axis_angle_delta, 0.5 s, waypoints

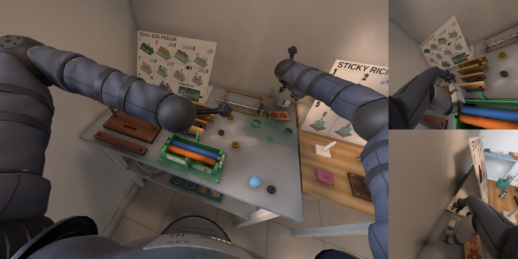R 746 -394 95, 50 -9 -86, -19 -98 0, 66, tips 15 6 125, 24 87 125, 6 87 125, -10 40 66, -21 40 59. L 443 76 169, 15 4 -99, -96 -21 -16, 51, tips 15 -13 124, 23 -79 125, 6 -79 125, -10 -43 56, -22 -41 51. Base. Head 6 52. Camera 125 8 542, 61 7 -79, 11 -99 0

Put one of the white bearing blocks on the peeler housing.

right position: 0.0 0.0 0.0; gripper: 6.6; thumb: 0.0 0.0 0.0; index: 0.0 0.0 0.0; ring: 0.0 0.0 0.0; little: -0.1 0.0 0.0
left position: -5.7 -9.8 -3.6; rotation: -0.01 0.00 -1.00 20.4; gripper: 3.6; thumb: 0.2 -2.3 -0.4; index: -0.1 1.1 -0.2; middle: 0.0 1.2 -0.3; ring: 0.0 0.1 0.0; little: 0.1 0.0 0.1
base: 0.0 0.0 0.0
